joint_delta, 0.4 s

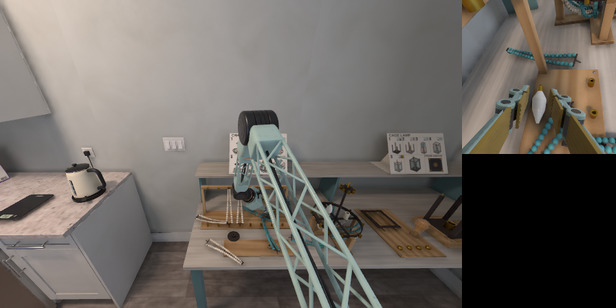R joints -11 60 101 -85 45 0, 904 -71 74, 31 -65 -69, -94 -9 -34, 39. Torso joints 166. Base. Camera 72 209 881, 91 -1 -42, -1 -100 0

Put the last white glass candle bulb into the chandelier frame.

R505509499477494512500 B500500500
